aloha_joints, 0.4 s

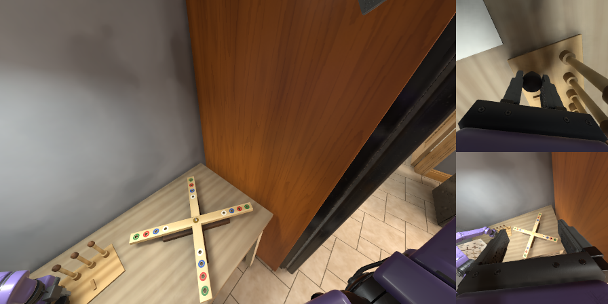R joints -20 123 -84 81 75 130 -22, 344 -274 1607, 67 42 -61, 43 -89 -15, 94. L joints 140 65 -9 105 92 42 95, 376 480 853, 0 -1 -100, 100 2 0, 34. Torso joints 838. Base. Camera 132 -26 1565, 74 -24 -63, -31 -95 0
[2.442, 1.128, -0.154, 1.825, 1.609, 0.739, 1.666, 0.36, -0.344, 2.154, -1.470, 1.409, 1.311, 2.270, -0.389, 1.00, 0.838, 0.000, 0.000, 0.000]

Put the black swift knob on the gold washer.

[2.643, 1.085, -0.281, 1.887, 1.658, 0.804, 1.609, 0.26, -0.345, 2.155, -1.470, 1.408, 1.311, 2.269, -0.388, 1.00, 0.837, 0.000, 0.000, 0.000]
